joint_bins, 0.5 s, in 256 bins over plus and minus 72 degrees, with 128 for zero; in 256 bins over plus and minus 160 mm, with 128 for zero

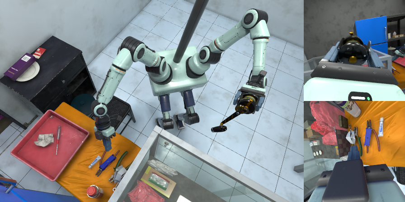R joints 33 5 -14 98 41 35 -31, 336 -521 177, 60 -3 -80, -61 -66 -43, 0. L joints -3 -5 -2 121 114 68 14, 372 79 458, 57 -75 35, -67 -66 -34, 76. Torso joints 153. Camera 632 -415 1158, -45 15 -88, 24 97 4

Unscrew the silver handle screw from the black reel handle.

125 134 126 127 119 124 142 96 128 128 128 128 128 128 128 100 128
